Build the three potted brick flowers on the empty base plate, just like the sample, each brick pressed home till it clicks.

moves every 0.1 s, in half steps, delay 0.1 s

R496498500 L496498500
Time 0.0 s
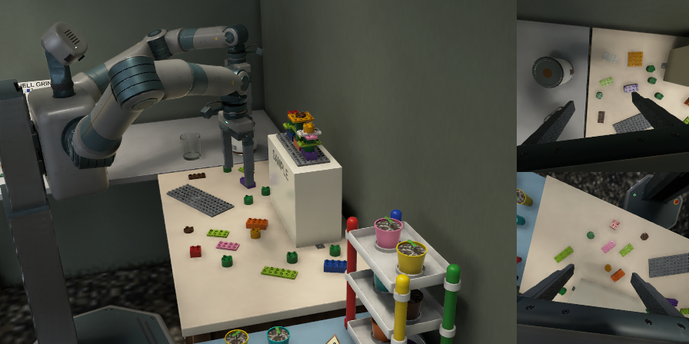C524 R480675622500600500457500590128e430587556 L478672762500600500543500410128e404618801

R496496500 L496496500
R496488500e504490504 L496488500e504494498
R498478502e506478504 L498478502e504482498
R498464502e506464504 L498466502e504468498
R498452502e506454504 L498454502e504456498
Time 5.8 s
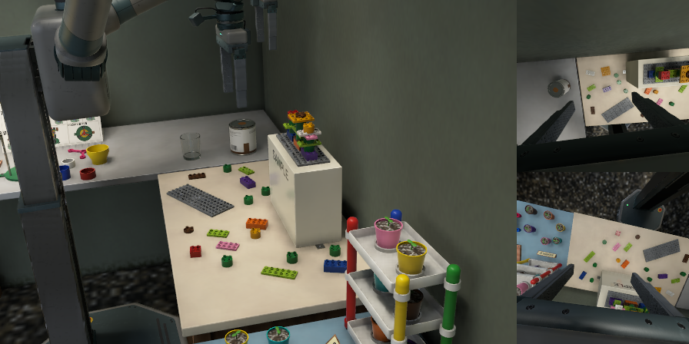C524 R481613601500600500473500596128e421525544 L504610739500600500527500404128e438555791

R488500492502500500500
R487502486
R485502482504500501500
R480504479506498501500
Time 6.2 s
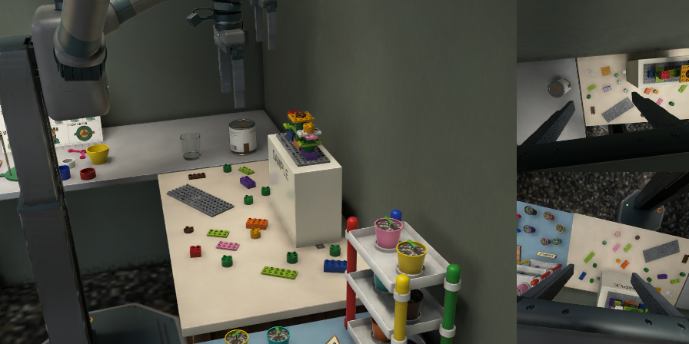C524 R480613600500600501473499596128e420526542 L504610739500600500527500404128e438555791

R476506478506498501500
R473510474509498503500
R469514475509496503500
R467518477511494502500
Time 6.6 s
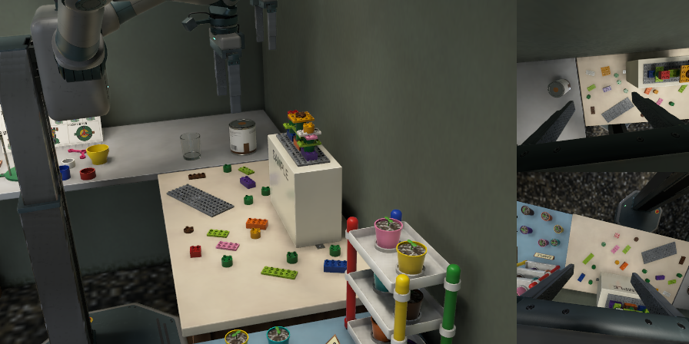C524 R477614596499600504472495596128e416532536 L504610739500600500527500404128e438555791

R466522482511492504500
R465524486511492504500
R464528490513490504500e485576460
R463532497513486504500e489588459
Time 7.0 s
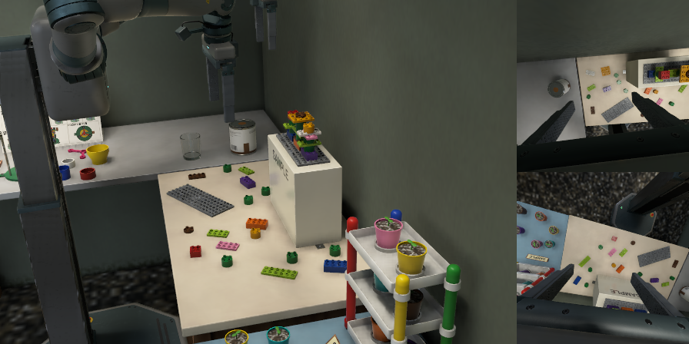C524 R473618593497599511469489594128e411541529 L504610739500600500527500404128e438555791

R462536505515482503500e495598460
R464538513515478503500e502600467
R465538523515476503500e511604472
R467538532515474503500e520608478
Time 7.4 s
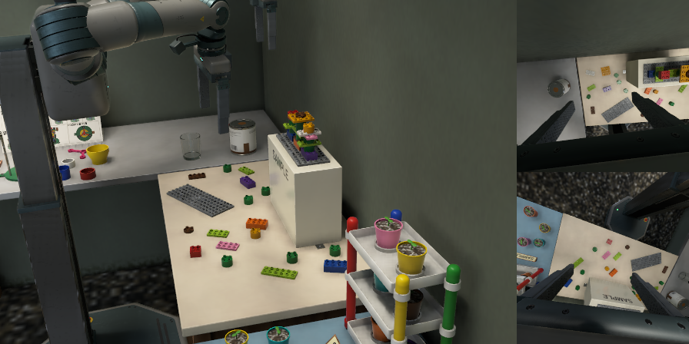C524 R467623593494598518461481590128e408556523 L504610739500600500527500404128e438555791

R469538540514470501500e530612484
R472538548514466501500e541614492
R475534553514462499500e553614501
R477530561514458499500
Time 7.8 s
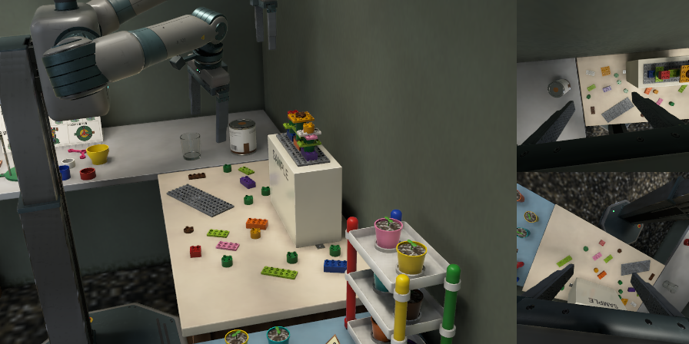C524 R463630598490596525449473581128e411571520 L504610739500600500527500404128e438555791

R480526567511456496500e570610516
R482522570509454494500e580600526
R485516572507454493500e586588535
R487510574506452491500e592574546
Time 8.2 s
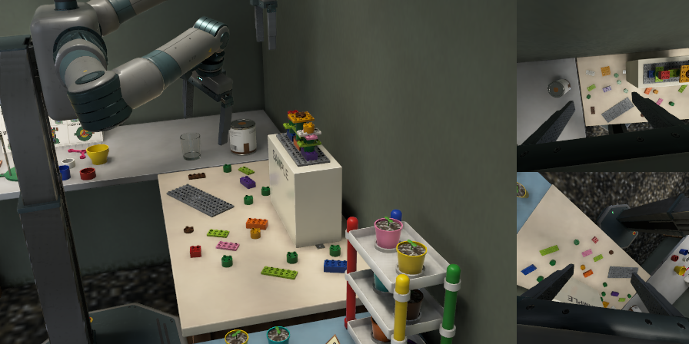C524 R460634608485595529431469565128e421588522 L504610739500600500527500404128e438555791

R489506573504450489500e595560552
R489502571502450489500e596548556
R490498567500450488500e597532564
R491494563497450486500e595524566
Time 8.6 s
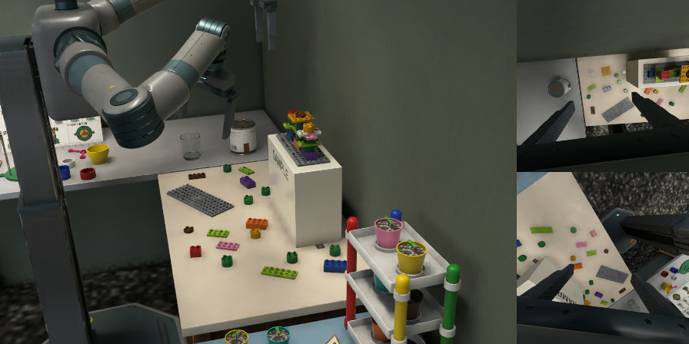C524 R459636619482595527415471544128e435598528 L504610739500600500527500404128e438555791

R494490558495450485500e594510570
R496488556493452483500e589500567
R497486549491456483500e586494572
R496486545491458483500e577488567
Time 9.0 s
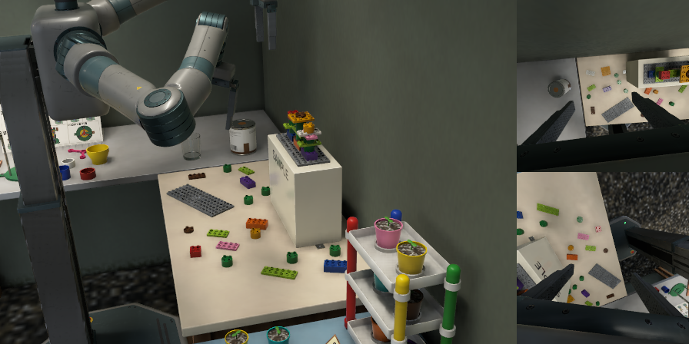C524 R458635628483597520404479520128e449600538 L504610739500600500527500404128e438555791

R497484541491460483500e571484568
R499482537489462484500e566478561
R499482531489466484500e557474559
R499482527489470486500e551474556
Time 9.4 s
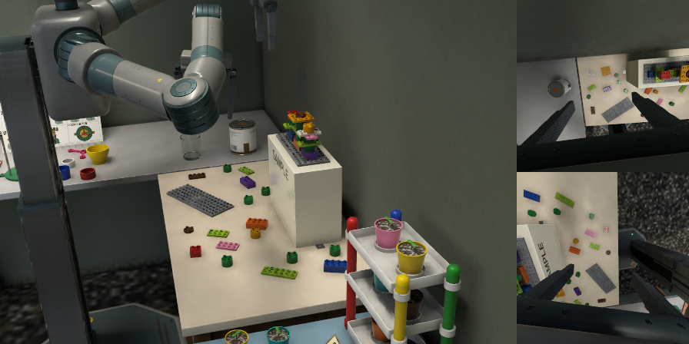C524 R458633635488599512401489499128e461598549 L504610739500600500527500404128e438555791

R500484524489474486500e543470549
R500486520492476487500e535472545
R501486516492480489500e529476537
R500488512492484491500e525480534
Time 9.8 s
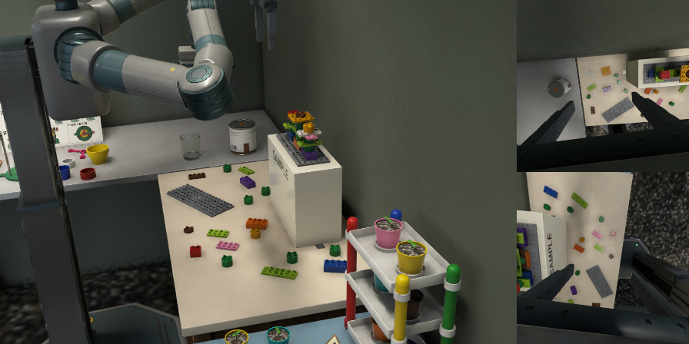C524 R459631638495600504401496484128e468593557 L504610739500600500527500404128e438555791

R500490510495488493500e519488527
R497492509495490495500e515490518
hold
hold
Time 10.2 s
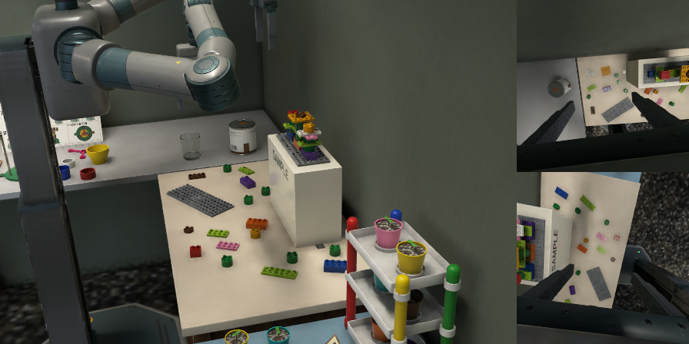C524 R459630640499600501403499476128e471590561 L504610739500600500527500404128e438555791

hold
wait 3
R496496503
R494496503
hold
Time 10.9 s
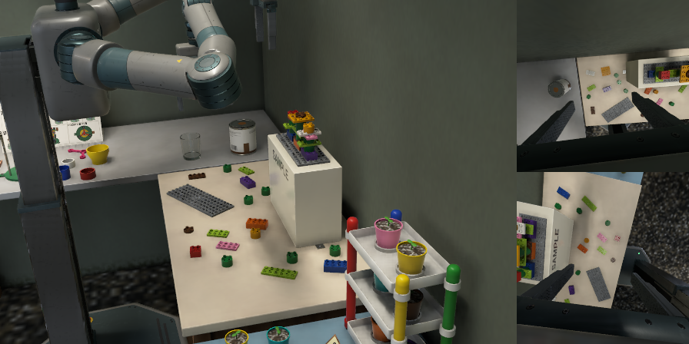C524 R459629640500600500403500475128e471589562 L504610739500600500527500404128e438555791

hold
hold
R507508495500506498460e491498483
R520520486500512498460e480488469
R543544470500524498460e459488444
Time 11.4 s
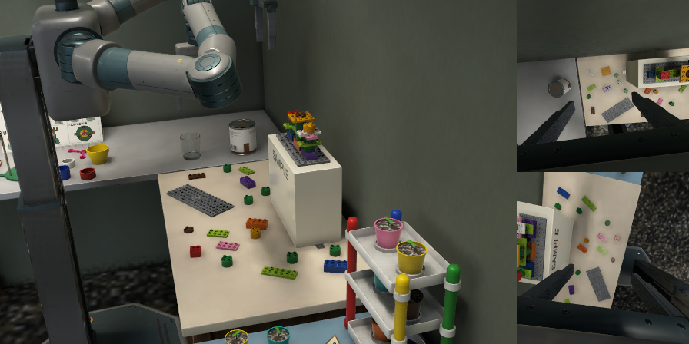C524 R459629640500600500403500475123e472589562 L504610739500600500527500404128e438555791

R563564456500536500460e447504430
R581582445502548500462
R592592438502556500500
R596596436500560498500
